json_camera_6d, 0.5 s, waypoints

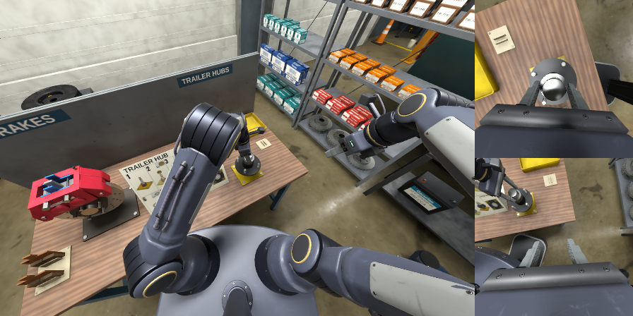R 316 -23 499, -14 27 95, 93 -31 22, 54. L 55 -13 773, 27 53 80, 6 82 -57, 56. Base. Head 0 55. Camera 780, 0 -57 -82
{"right": {"position": [0.316, -0.023, 0.499], "rotation": [-0.353, -0.913, 0.205, 0.926, -0.308, 0.220], "gripper": 0.054}, "left": {"position": [0.055, -0.013, 0.773], "rotation": [0.960, -0.206, -0.191, 0.062, 0.820, -0.569], "gripper": 0.056}, "base": [0.000, 0.000, 0.000], "head": [0.001, 0.958]}

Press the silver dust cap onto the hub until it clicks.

{"right": {"position": [0.316, -0.023, 0.499], "rotation": [-0.353, -0.913, 0.205, 0.926, -0.309, 0.219], "gripper": 0.054}, "left": {"position": [0.048, -0.023, 0.758], "rotation": [0.960, -0.205, -0.191, 0.062, 0.819, -0.570], "gripper": 0.060}, "base": [0.000, 0.000, 0.000], "head": [0.000, 0.957]}
